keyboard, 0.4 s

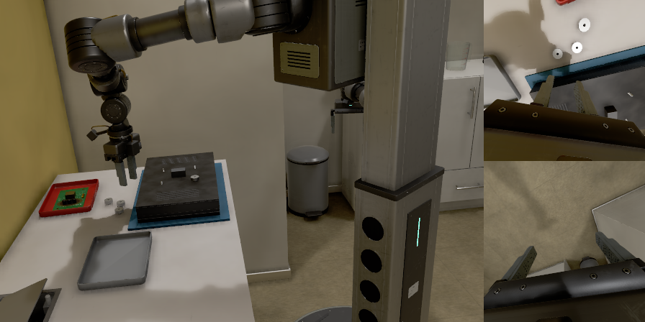R 385 619 1815, 0 100 0, -99 0 12, 110. L -360 539 1262, 1 100 0, 39 0 92, 38. Base. Camera 645, -2 37 93, 100 6 0

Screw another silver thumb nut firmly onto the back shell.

L> a28 f50 s9 q41
